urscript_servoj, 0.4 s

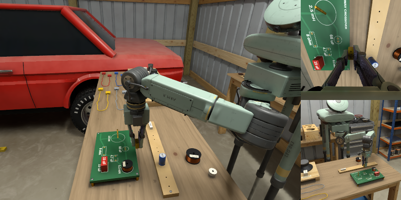R joints -56 107 80 94 72 98 49, 735 60 84, -1 -1 -100, -100 0 1, 13. Torso joints 592. Base. Camera 789 582 512, -17 -88 -44, -98 17 3
servoj([-0.9822, 1.8624, 1.4025, 1.6387, 1.2505, 1.7143, 0.8634])
rq_move(228)
set_torso([0.592])
set_base([0.000, 0.000, 0.0000])

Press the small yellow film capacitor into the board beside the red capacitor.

servoj([-0.8182, 1.8419, 1.4796, 1.3252, 1.3259, 1.7210, 1.0306])
rq_move(242)
